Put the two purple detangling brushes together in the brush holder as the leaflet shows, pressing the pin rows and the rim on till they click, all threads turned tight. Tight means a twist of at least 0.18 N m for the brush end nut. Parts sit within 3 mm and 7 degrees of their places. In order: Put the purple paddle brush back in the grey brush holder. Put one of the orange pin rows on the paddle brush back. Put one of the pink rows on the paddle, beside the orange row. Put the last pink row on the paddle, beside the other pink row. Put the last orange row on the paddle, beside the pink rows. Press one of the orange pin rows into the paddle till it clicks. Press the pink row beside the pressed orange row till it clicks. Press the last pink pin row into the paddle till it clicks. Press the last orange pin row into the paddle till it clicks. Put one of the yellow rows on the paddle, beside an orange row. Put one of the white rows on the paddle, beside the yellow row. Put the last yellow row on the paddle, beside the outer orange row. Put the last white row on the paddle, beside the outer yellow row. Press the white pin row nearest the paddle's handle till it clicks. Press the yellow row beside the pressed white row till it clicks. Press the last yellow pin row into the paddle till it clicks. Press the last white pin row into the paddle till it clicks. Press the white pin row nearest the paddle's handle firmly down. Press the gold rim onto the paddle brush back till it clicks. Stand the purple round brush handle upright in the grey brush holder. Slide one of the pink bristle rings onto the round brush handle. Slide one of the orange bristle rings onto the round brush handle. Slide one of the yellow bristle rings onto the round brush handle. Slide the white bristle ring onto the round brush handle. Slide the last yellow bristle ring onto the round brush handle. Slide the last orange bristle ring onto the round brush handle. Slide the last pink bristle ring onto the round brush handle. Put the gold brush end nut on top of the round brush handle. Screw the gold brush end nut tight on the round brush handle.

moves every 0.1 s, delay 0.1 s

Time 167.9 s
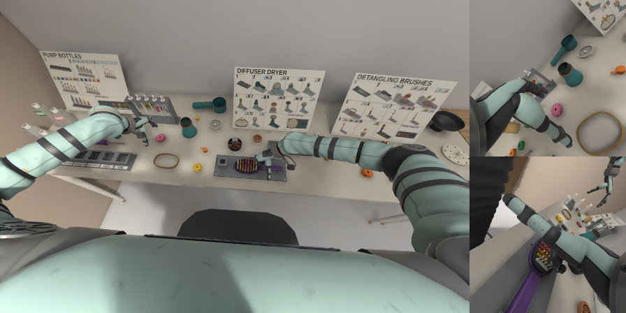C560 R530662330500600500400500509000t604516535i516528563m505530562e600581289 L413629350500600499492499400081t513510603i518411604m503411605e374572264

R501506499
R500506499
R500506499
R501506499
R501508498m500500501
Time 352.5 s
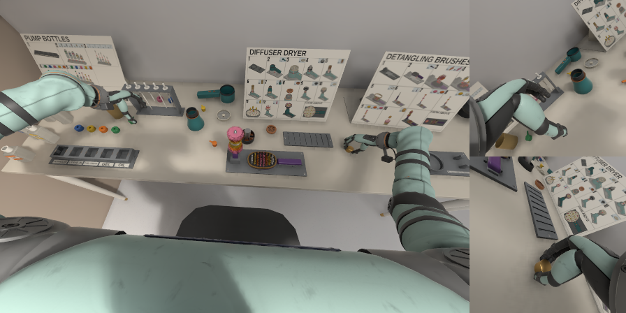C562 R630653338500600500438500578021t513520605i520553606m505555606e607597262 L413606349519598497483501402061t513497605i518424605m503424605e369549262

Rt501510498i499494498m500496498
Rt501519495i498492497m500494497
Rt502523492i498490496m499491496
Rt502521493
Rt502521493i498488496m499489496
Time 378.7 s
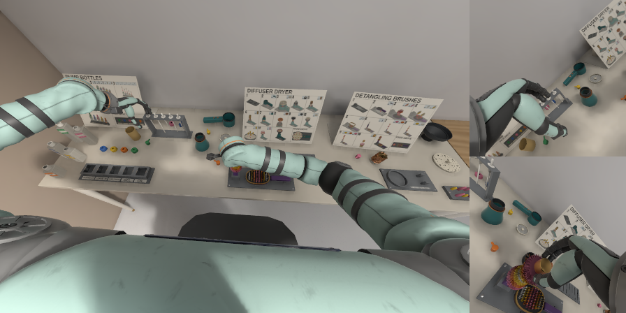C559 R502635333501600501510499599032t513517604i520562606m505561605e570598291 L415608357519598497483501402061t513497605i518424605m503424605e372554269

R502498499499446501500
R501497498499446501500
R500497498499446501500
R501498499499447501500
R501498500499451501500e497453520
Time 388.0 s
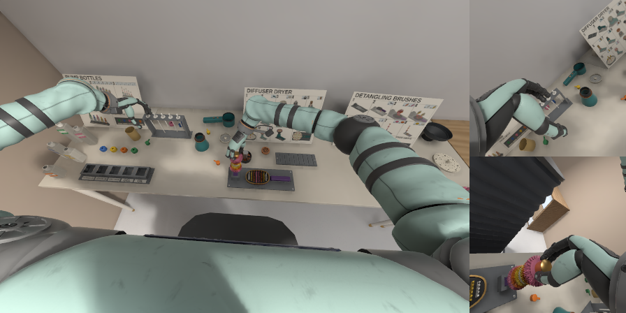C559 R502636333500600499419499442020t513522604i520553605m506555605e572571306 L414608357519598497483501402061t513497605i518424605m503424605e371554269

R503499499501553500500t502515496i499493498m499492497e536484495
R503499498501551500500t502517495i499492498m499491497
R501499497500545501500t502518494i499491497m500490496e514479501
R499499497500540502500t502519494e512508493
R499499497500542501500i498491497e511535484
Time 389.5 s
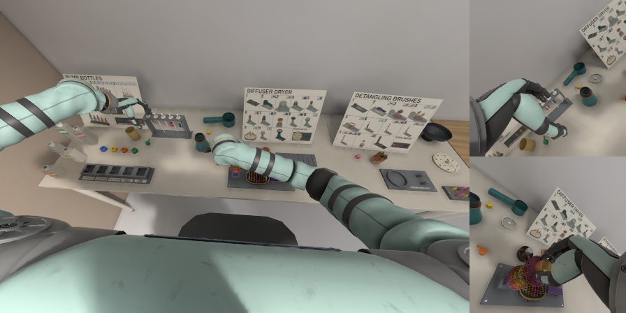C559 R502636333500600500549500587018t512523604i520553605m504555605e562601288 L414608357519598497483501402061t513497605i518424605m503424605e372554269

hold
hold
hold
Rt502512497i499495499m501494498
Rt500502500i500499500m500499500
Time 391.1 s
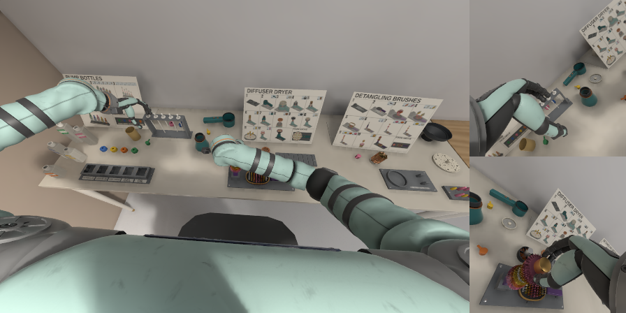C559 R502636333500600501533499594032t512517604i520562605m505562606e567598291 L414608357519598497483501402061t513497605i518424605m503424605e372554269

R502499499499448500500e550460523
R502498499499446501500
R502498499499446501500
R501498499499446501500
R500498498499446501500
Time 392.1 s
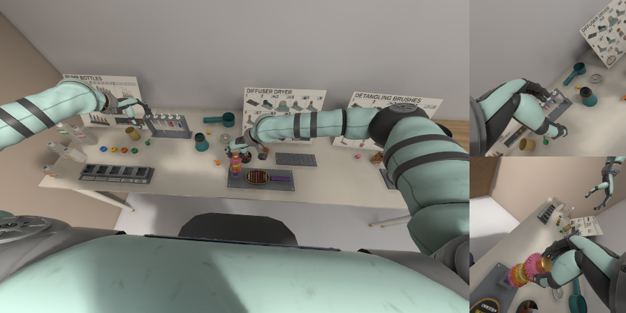C559 R502636334501600501401501512032t512517604i520562605m505562606e587562305 L414608357519598497483501402061t513497605i518424605m503424605e371554269

R501498497498448501500
R500497498499446501500
R499498499500458501500
R499498499500480500500
hold
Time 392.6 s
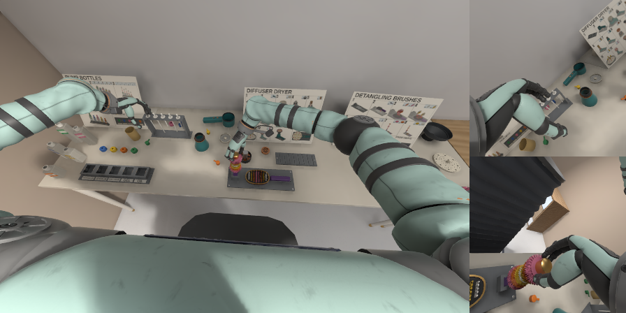C559 R502636333498600499425498434032t512517604i520562605m505562606e572572306 L414608357519598497483501402061t513497605i518424605m503424605e371554269

hold
hold
hold
Rt500504500i500496500m500496500
Rt500506500i500494500m500494500
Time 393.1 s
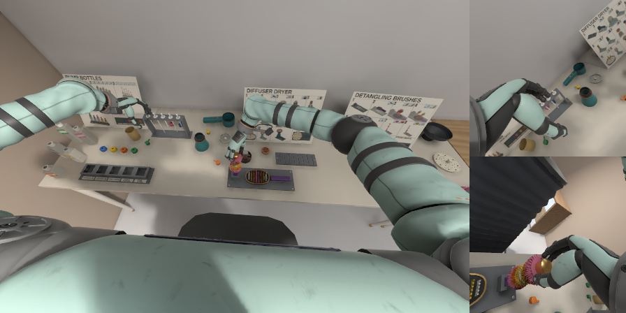C559 R502635333499600499426499433032t512517604i520562605m505562606e571571307 L414608357519598497483501402061t513497605i518424605m503424605e371554269

hold
Rt500505500i500494500m500494500
Rt500499500i500494500m500499500
Rt500499500i499494500m500499499
Rt501508498i499497499m500495498
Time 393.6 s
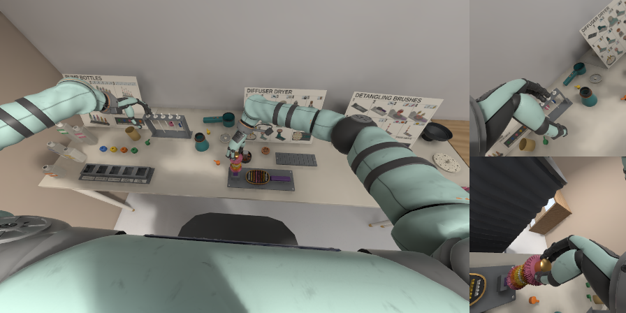C559 R502635333499600499426499433022t512520605i521554606m505556606e571571307 L414608357519598497483501402061t513497605i518424605m503424605e371554269

Rt502516496i499496498m500493497
R501499499500504500500t501512497i499498498m500495498
R501499499500523500500t501512497i499496498m500495498
R501499498500542500500t501513497i499494499m500493498e536495494
R502499498501551500500t502515496i499493498m500492497
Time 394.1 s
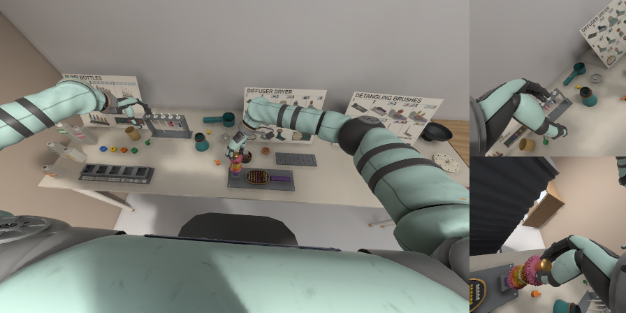C559 R502636333500600499412500452019t512523604i520554605m505555605e575572306 L414608357519598497483501402061t513497605i518424605m503424605e371554269

R503499499501553500500t502517495i499493498m499491497
R502499499500548501500t502519494i499492497m499490496
R500499497500541502500t503520493m499489496e512497496
R499499496500541501500e512530485
R500499498500547500500e506545481
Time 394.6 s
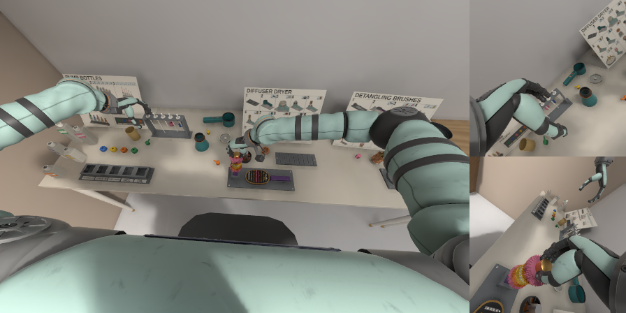C559 R502636333500600499408500538018t512523604i521553605m505555605e588564304 L414608357519598497483501402061t513497605i518424605m503424605e371554269

R501499500501552501500
R501499500502554501500
R500498499502554500500
R500498499501554499500
R500499499501554499500e453534487
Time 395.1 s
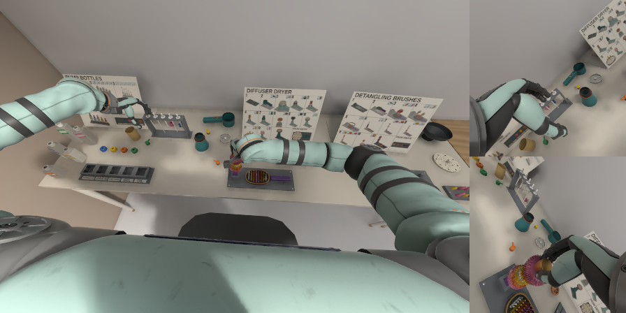C559 R502636333499600499491500600018t512524604i521553605m505555605e578590295 L414608357519598497483501402061t513497605i518424605m503424605e371554269

R500498499501554499500
R500498498501545499500
R501499498501524498500
hold
Rt502514496i498494498m500491496
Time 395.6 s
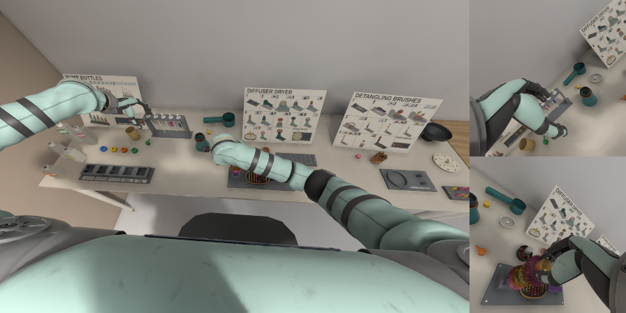C559 R503636333500600500550500586018t512524604i521553605m505555605e561602287 L415608357519598497483501402061t513497605i518424605m503424605e372554269

Rt502513497i498495499m500491497
hold
Rt502510498i499496499m500494498
Rt501504499i500499499m500498499
Rt500500499i501500500m500501500
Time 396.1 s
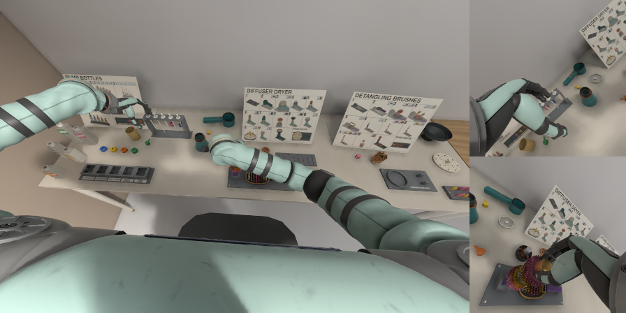C559 R502636333501600501550499586019t512522604i520553605m506555605e560602287 L414608357519598497483501402061t513497605i518424605m503424605e371554269

Rt500499500i500501500m500501500
Rt500499500i500502500m500502500
Rt500498500i500503500m500502500
Rt500496500i500506500m500505500
hold
hold
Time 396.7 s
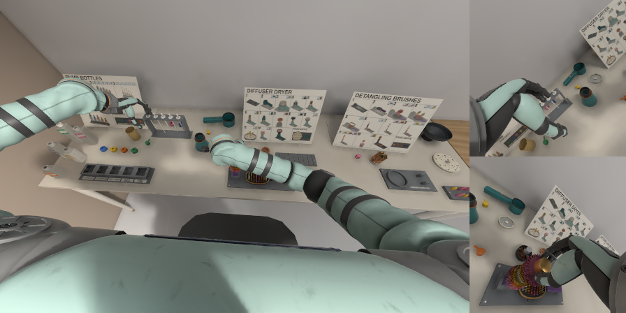C559 R502636333501600501550499586028t512519604i520559605m506560606e560602287 L414608357519598497483501402061t513497605i518424605m503424605e371554269

Ri500502500
R501498499500497500500
R500498499500478501500
R501498499500458501500
R503499499500449500500e551460524
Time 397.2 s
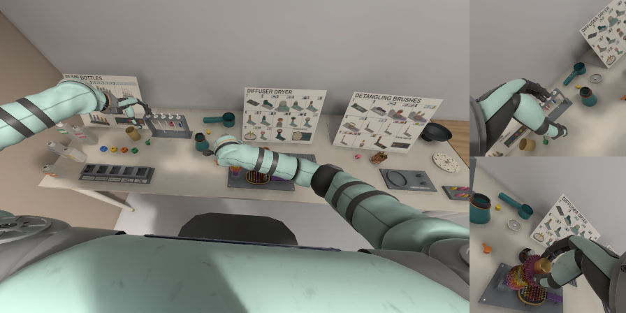C559 R502636334500600501529499596032t512517604i520562605m506562606e565599290 L414608357519598497483501402061t513497605i518424605m503424605e372554269

R502499499500446500500
R501498499499446501500
R501498498498446501500
R501498498498446501500
R501497499499447501500
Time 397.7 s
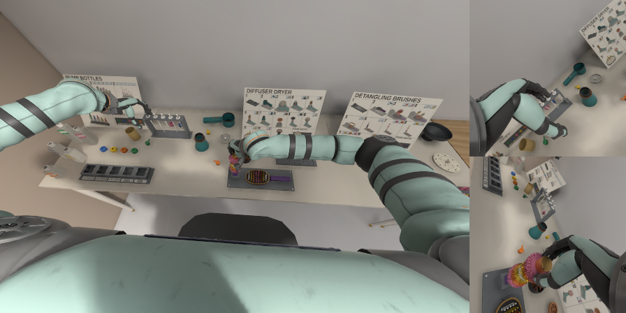C559 R502637333501600500434501575032t512517604i520562605m506562605e587580298 L414608357519598497483501402061t513497605i518424605m503424605e371554269

R501497500499453502500e496451520
R502497502499460502500
R502497503500461501500e491503503
R500497501500455501500
R501498497499449501500
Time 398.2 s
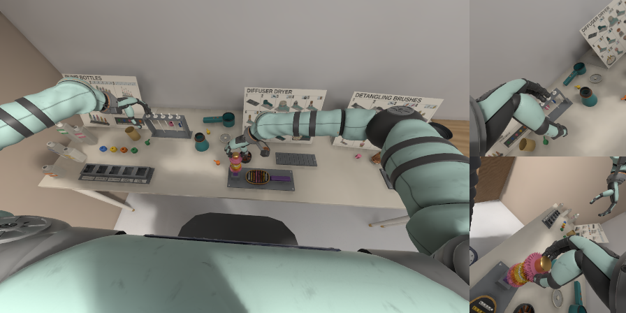C559 R503636334501600501400501500032t512517604i520562605m506562605e587564305 L414608357519598497483501402061t513497605i518424605m503424605e371554269

R500498497499447501500
R499498499499453501500
R499498499500473500500
hold
hold
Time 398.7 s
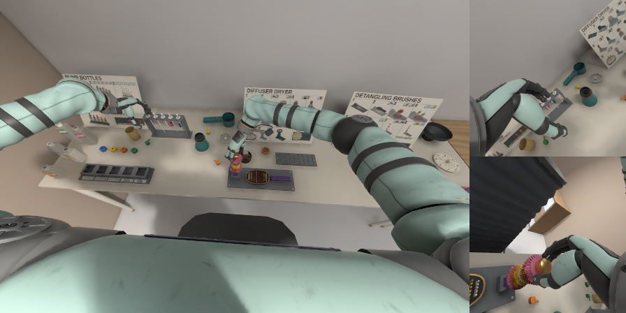C559 R502636333499600499426498433032t512517604i520562605m506562605e572571306 L414608357519598497483501402061t513497605i518424605m503424605e371554268

hold
hold
Rt501501500i500499500m500498500
Rt501505500i500495500m500495500
Rm500495500
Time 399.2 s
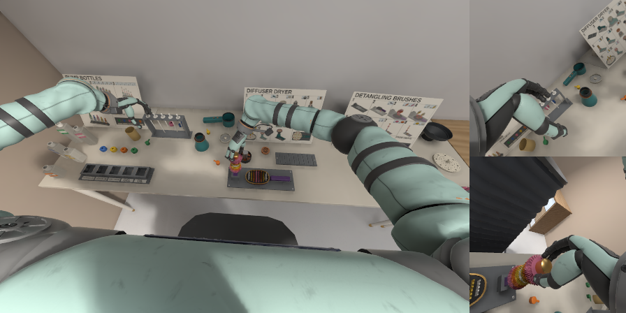C559 R502636333499600499426499433031t512517604i520561605m506561605e571571307 L414608357519598497483501402061t513497605i518424605m503424605e371554269

Rt500505500i500495500m500494500
Rt500504500i500495500m500494500
Rt500499500i500495500m500499500
Ri500495500
Rt500504500i499499500m500497499
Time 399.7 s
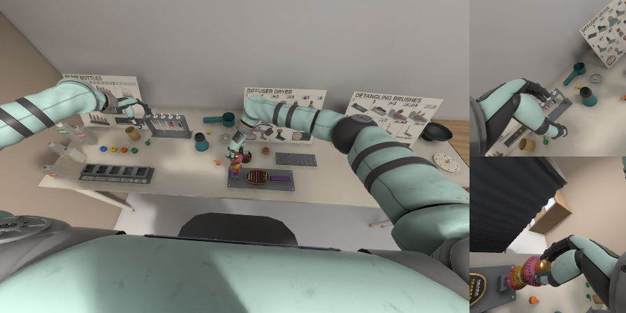C559 R502636333499600499426499433022t513520605i520554606m506556606e571571307 L414608357519598497483501402061t513497605i518424605m503424605e371554269

Rt501513497i499497498m499493497
Rt501517496i499496498m499491497
Rt501514496m499492497
R501499499500516500500t501514496i499495499m500491497
R502499499500538500500
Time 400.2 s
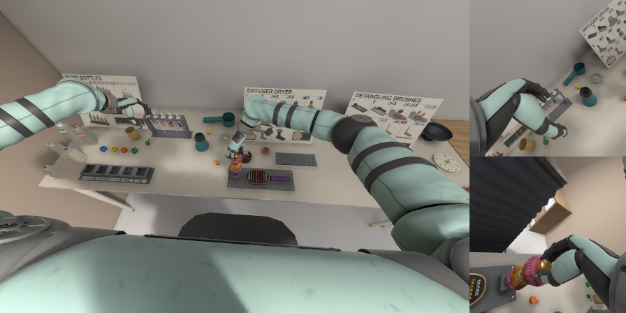C559 R502636333500600499424499436019t513523604i520553605m505555606e571571307 L414608357519598497483501402061t513497605i518424605m503424605e371554269

R503499499500550500500t501515495i499494498m500490496e539490493
R503499499501553500500t501517495i499493498m499489496
R502499498501549500500t501519493i499492497m499488495
R500499497500543502500e513490498
R499499496499540502500e513523488
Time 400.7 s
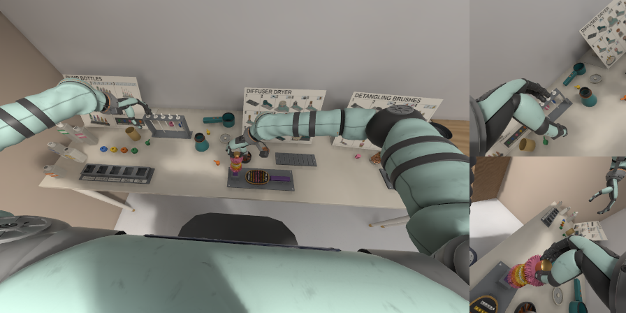C559 R502636334501600500402501519018t513523604i520552605m505555605e586563305 L414608357519598497483501402061t513497605i518424605m503424605e371554269

R500499498500545501500e508542482
R501499500501551500500
R501498500502554500500
R501498499502554500500
R500498499501554500500
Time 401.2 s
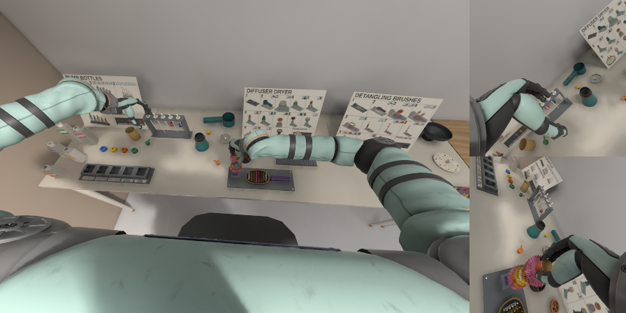C559 R502636333499600499455500590018t513523604i520552604m505555605e587581298 L414608357519598497483501402061t513497605i518424605m503424605e371554269

R500498499501554499500
R500498499501554499500e448535483
R500498499501550499500
R501498498501531498500
hold
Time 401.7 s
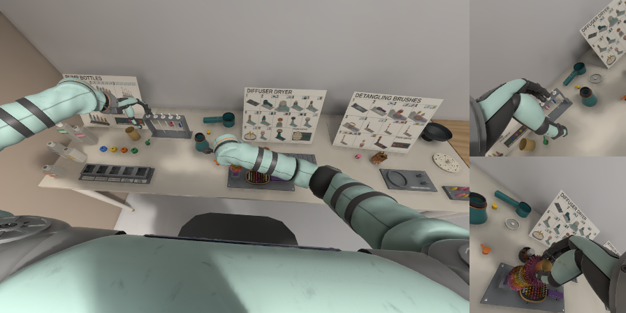C559 R502636333500600500549500587018t513523604i520552604m505555605e561602287 L414608357519598497483501402061t513497605i518424605m503424605e372554269

hold
R502498499501500500500t500513497i499497499m500491497
R501498499
hold
Rt501512497m500492497
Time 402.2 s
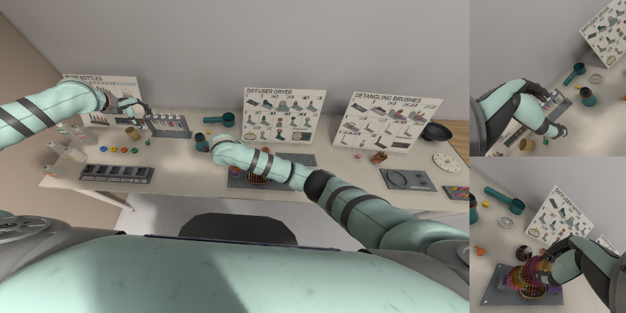C559 R502636333500600501550499586018t513523604i520552604m505555606e560602287 L414608357519598497483501402061t513497605i518424605m503424605e371554269

Rt500506499i500498500m500496499
Rt500499500i501500500m500501500
Ri500501500
Rt500498500i500502500m500502500
Rt500498500i499503500m500502500
Rt500496500i500504500m500504500
Ri500506500m500505499
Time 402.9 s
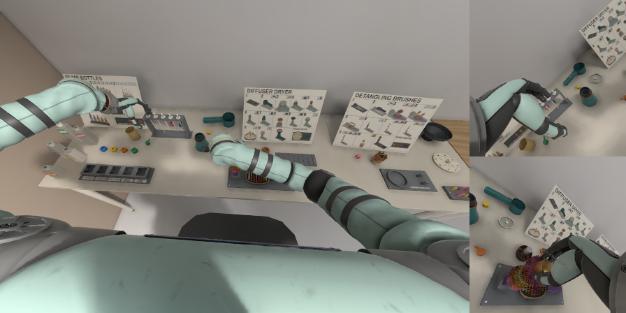C559 R502636333500600501550499586023t513520604i520555605m505557606e560602287 L414608357519598497483501402061t513497605i518424605m503424605e371554269

hold
Rm500502500
Ri500502500
R501499499500484500500
R501499499500462500500
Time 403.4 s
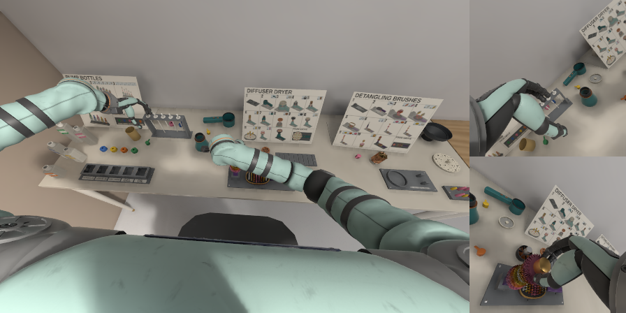C559 R502636333500600501550499586032t512517604i520561605m505562606e560602287 L414608357519598497483501402061t513497605i518424605m503424605e371554269

R502498499500451500500e551462525
R502498499499447501500
R502498499499446501500
R501498498499446501500
R501498498499446501500e524459512
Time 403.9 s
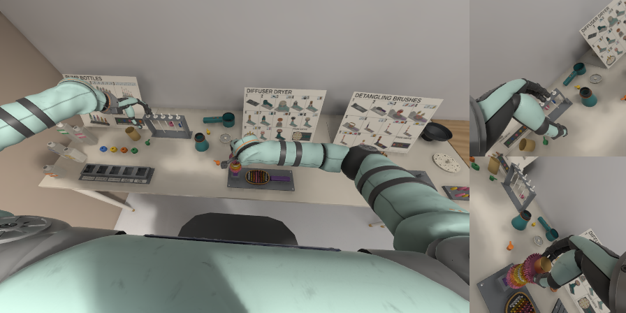C559 R502636333501600501466499594032t513517604i520561605m505562606e583585297 L414608357519598497483501402061t513497605i518424605m503424605e371554269

R501498498499446501500
R501498499499451501500m501500500
R501498501499458502500
R502497503499462501500e490491507
R501497502499458500500e487521499
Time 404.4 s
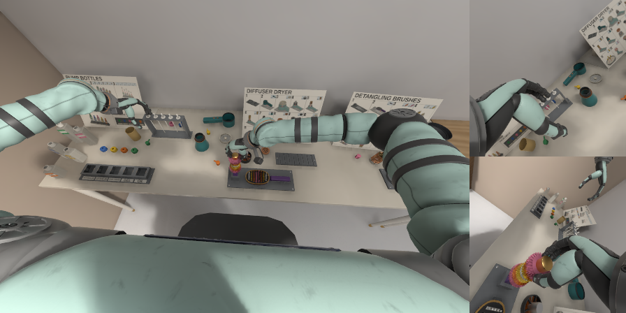C559 R502637333500600500404500527032t513517604i520561605m505561605e588563305 L414608357519598497483501402061t513497605i518424605m503424605e371554269

R500498499499450501500
R500498498499447502500
R500498498499449501500
R500498498500467500500
R500498499500487500500
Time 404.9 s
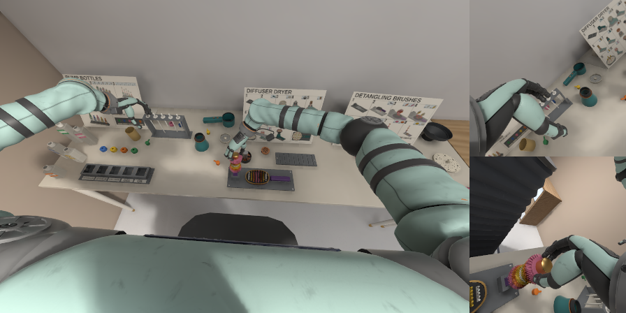C559 R502636333499600499419499441032t513517604i520561605m506562605e573572306 L414608357519598497483501402061t513497605i518424605m503424605e371554269

hold
hold
hold
hold
Rt500505500i500496501m500495500
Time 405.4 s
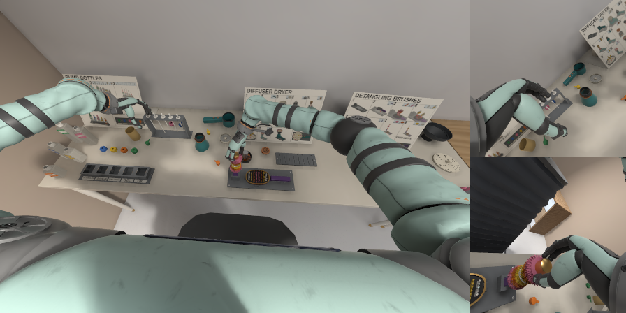C559 R502636333499600499426498432032t513517604i520561605m506562605e571572306 L414608357519598497483501402061t513497605i518424605m503424605e371554269

hold
Rt500505500i500496500m500494500
Rt500504500i500493500m500494500
Rt500504500m500497500
Rt500499500i500494500m500500499
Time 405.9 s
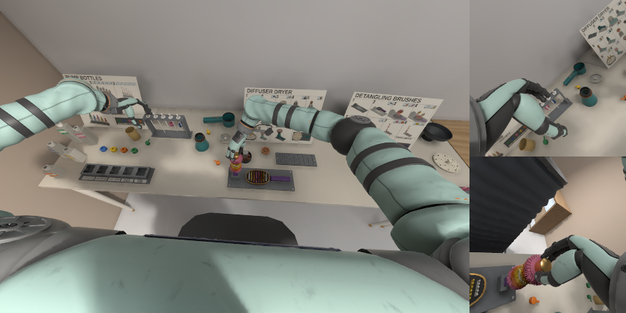C559 R502636333499600499426499432023t513521605i520556606m506556606e571572306 L414608357519598497483501402061t513497605i518424605m503424605e371554269

Rt501507498i499497498m499496498
Rt501515496i498494498m499492497
Rt502518495
Rt501515496i499494498
R501498498500511500500i499492498
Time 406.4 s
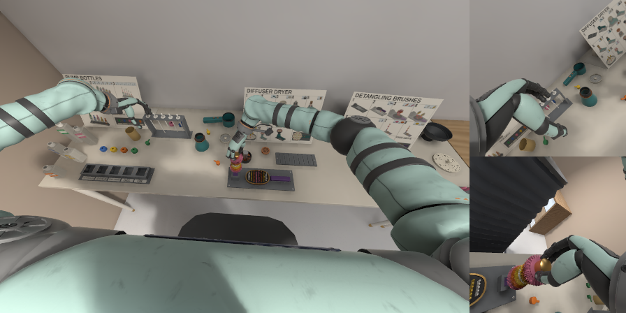C559 R502636333499600499426499433019t513522604i520554606m505554605e570572306 L414608357519598497483501402061t513497605i518424605m503424605e371554269

R501499498501532499500e529496496
R502499499501547499500t502516495i499491497m500492497
R503499499501553500500t503518494m500491496
R502499499501551501500t503520493i498490496m500490496
R501499498500544502500i498490497
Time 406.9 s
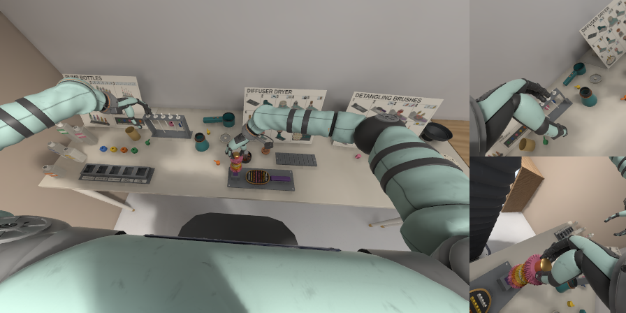C559 R502636334501600500401501489019t512523604i521554605m505554605e584568305 L414608357519598497483501402061t513497605i518424605m503424605e371554269

R500499497499540502500e512509492
R499499497500543501500e511537483
R501499499501550500500
R502499500502553500500
R501498500502554500500
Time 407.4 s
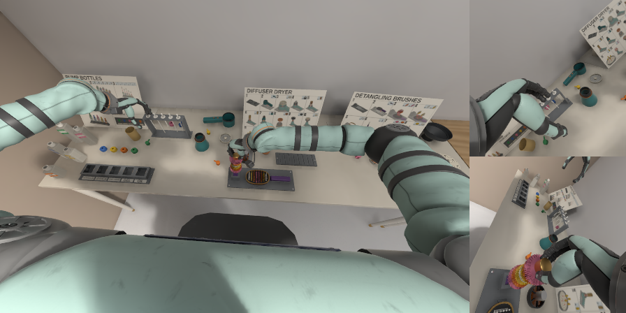C559 R502636333500600499426501568018t512523604i521554605m506554605e590575300 L414608357519598497483501402061t513497605i518424605m503424605e371554269

R500499500501554500500
R500499499501554499500
R500498499501554498500
R500498498501553499500e443536477
R501499498501537499500
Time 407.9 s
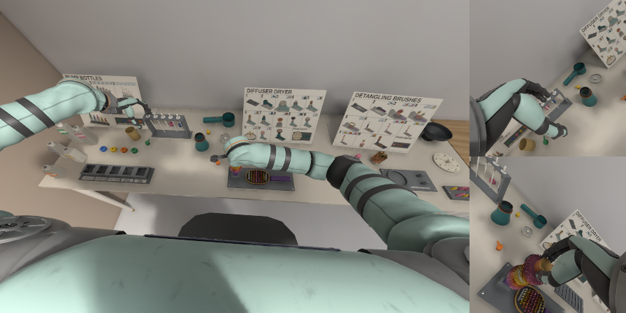C559 R502636334499600500519500598018t512523604i521554605m506554605e571596292 L414608357519598497483501402061t513497605i518424605m503424605e371554269

R501499498501515498500
hold
hold
hold
Rt504519494
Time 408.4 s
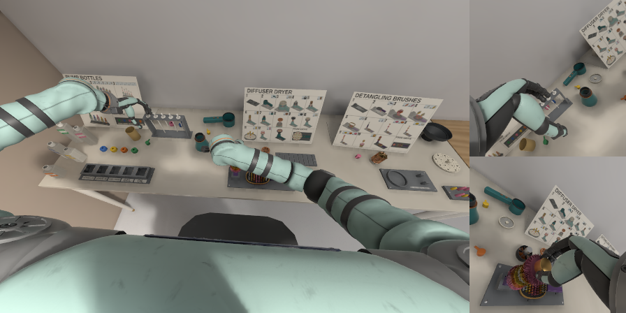C559 R502636333500600501550499586018t512523604i521554605m506554605e560602287 L414608357519598497483501402061t513497605i518424605m503424605e371554269

Rt502511497i499494498m499494498
Rt500501500i500499500m500499500
Rt500499500i500501500m500501500
Rt500499500i500502500m500502500
Rt500499500i500502500m500502500
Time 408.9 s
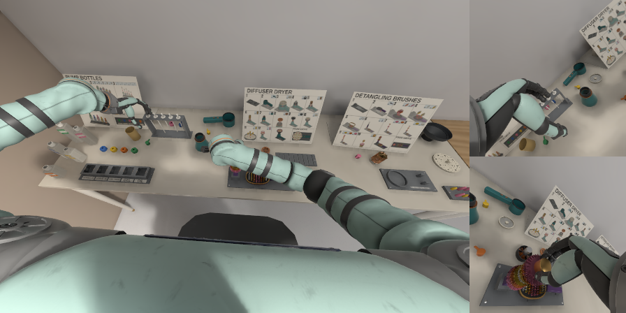C559 R502636333501600501550499587022t512521604i521555606m506555605e560602287 L414608357519598497483501402061t513497605i518424605m503424605e371554269

Rt500498500i500503500m500503500
Rt500495500i500506500m500505500
Ri499505500
Rt500498500
hold
R501498499500490500500t501500500
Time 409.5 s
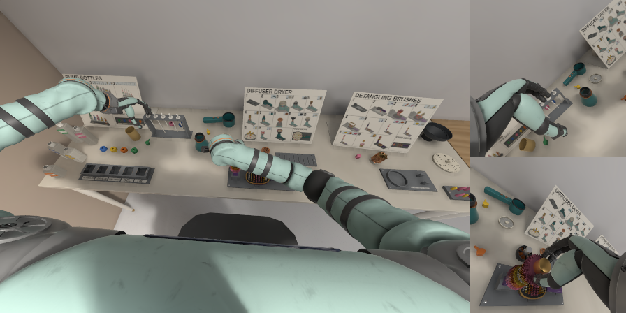C559 R502636333501600501550499587032t512517604i520562606m506561605e560602287 L414608357519598497483501402061t513497605i518424605m503424605e371554269

R501498499500469500500
R502499499500454501500e550463526
R502499499499448501500
R502498499499446501500
R501498499499446501500
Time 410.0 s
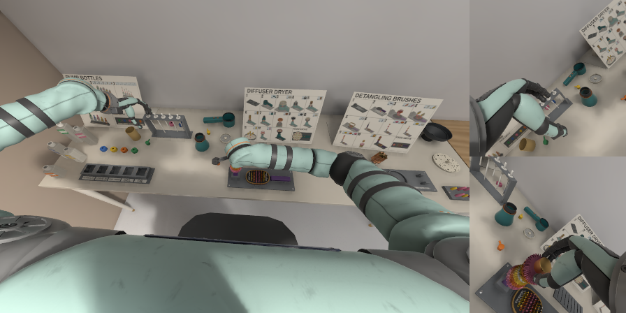C559 R502636333501600501492499600032t513517604i520562606m506561605e578589296 L414608357519598497483501402061t513497605i518424605m503424605e371554269

R501498498499446501500
R501498498499446501500
R501498499499449501500e503451519
R501498500499456501500
R502498502499461501500m500502500e489479511
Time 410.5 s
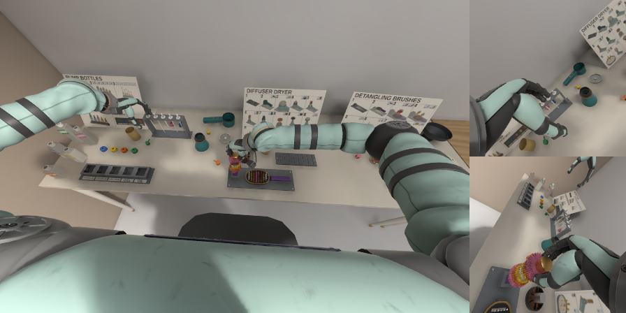C559 R502637333501600500411500546032t513517604i520562606m505560605e589568303 L414608357519598497483501402061t513497605i518424605m503424605e371554269

R502498502499459501500e490514500
R501498500499452501500
R500497498499448501500
R500498498499447501500
R500498498499461501500
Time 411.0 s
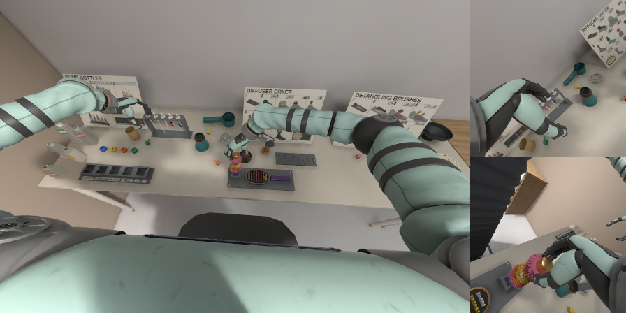C559 R502636333500600500407500463033t513517604i520562606m505562605e580570305 L414608357519598497483501402061t513497605i518424605m503424605e371554269

R499498498500483500500
R500498499
hold
R503498499500500500500
hold
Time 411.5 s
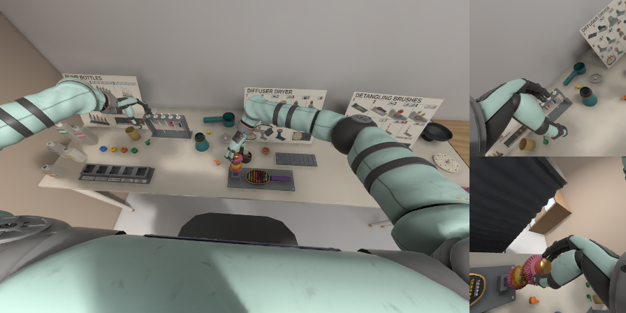C559 R502636333499600499426499433033t513517604i520562606m505562605e571571306 L414608357519598497483501402061t513497605i518424605m503424605e371554269

Rt500503500i500496499m500497500
R500499499t500505500i500494499m500496500
Ri500495500m500496500
Rt500504500i500496500m500496500
Rt500504500i500496500m500496500
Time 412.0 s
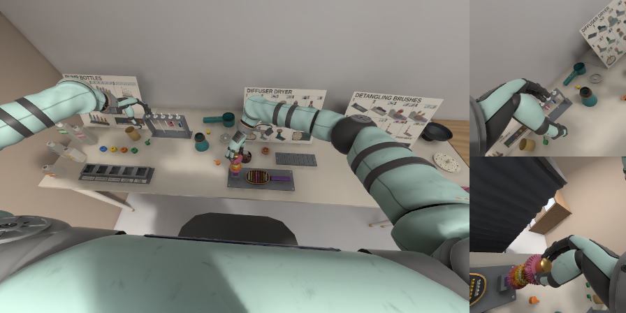C559 R502636333499600499426499433025t513521604i520557605m505559605e571571307 L414608357519598497483501402061t513497605i518424605m503424605e371554269

Ri500496500m500496500
Rt500499500i500500501m500501500
Rt500508498i499498499m500497499
Rt501516496i499494498m500494498
Rt502520494i499491497m500491497
R501499498500505500500
